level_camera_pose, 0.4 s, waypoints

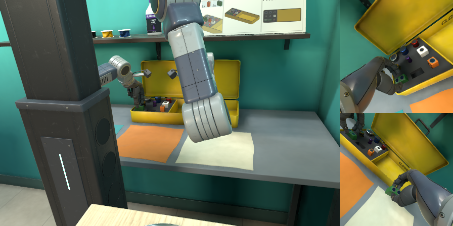R 89 369 898, 1 100 4, 9 -4 100, 14, tips 15 32 124, 24 61 125, 6 62 125, -10 43 56, -22 42 51. L -167 397 1065, 1 100 5, -20 5 -98, 25, tips 15 -26 124, 24 -67 125, 7 -66 125, -10 -40 66, -22 -39 59. Base. Camera 480, -2 39 92, 100 6 0
R522592475501600504509496600014t500500500i500500500m500500500r500500500l500500500 L458599516501600505480505402025t500500500i500500500m500500500r500500500l500500500 B500500500

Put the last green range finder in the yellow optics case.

R522592475501600504509496600000t501515495i499493498m499492496l501499500 L446593518501600504470504405030t501503500i500497500m500497500
